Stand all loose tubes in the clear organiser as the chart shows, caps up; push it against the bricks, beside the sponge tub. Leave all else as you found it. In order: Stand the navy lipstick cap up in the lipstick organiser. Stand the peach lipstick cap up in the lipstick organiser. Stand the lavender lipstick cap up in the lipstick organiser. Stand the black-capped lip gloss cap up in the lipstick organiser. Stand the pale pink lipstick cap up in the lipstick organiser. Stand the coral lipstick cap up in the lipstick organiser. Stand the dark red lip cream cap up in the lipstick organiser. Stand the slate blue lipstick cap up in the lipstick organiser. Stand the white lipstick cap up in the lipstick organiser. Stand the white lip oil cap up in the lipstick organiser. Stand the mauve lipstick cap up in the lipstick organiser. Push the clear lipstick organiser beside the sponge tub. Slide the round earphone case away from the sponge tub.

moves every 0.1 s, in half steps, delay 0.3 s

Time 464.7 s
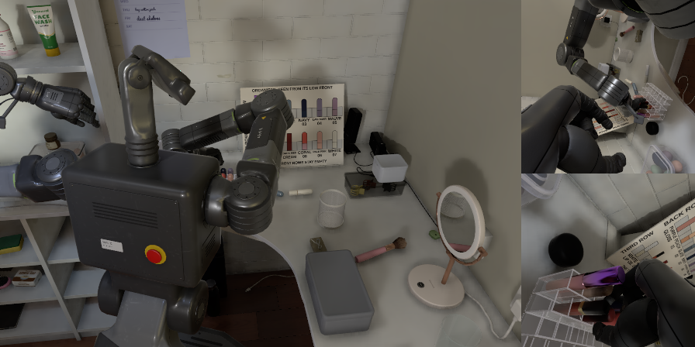C535 R457689522540591492529495596014t514526625i515567626m507543569r490541561l479540555e504616494 L380623492525580554405510529020t515478625i516429626m506457574r490460566l479461559e300637444

Rm500500502r500500502
Rr500500502l500500501
Rl500500501
Rr500499501
R501488498r500499501
R501468498
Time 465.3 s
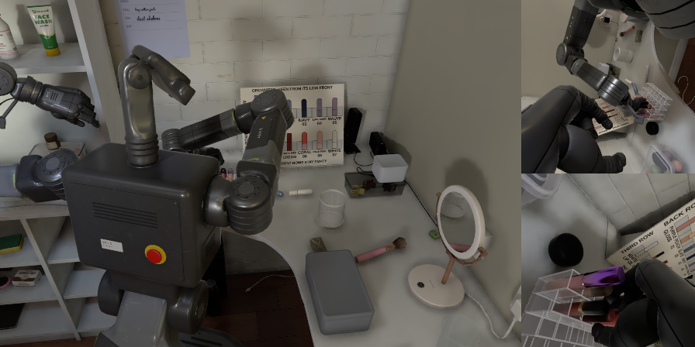C535 R457689522540591492529495596014t515526625i515568626m506543574r490541565l478539559e504616494 L380623492525580554405510529020t515478625i516429626m506457574r490460566l479461559e300637444

R519452499501502503500t500496500i500503500
R550446499501504507500
R584460499502506513500
R610484496503508520500e623490449
R622508496505510525500e635506435
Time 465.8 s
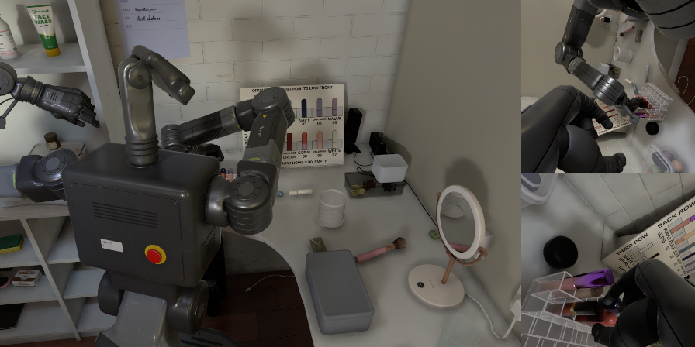C535 R459683522539592492530495595017t515525625i515569626m506543574r490540566l478539559e510612492 L379623492526580554405510529020t515478625i516429626m506457574r490460566l479461559e300637444

R626522496508512529500e636518420
R624532497509514527500
R622536496509514527500
R617542496509512525500
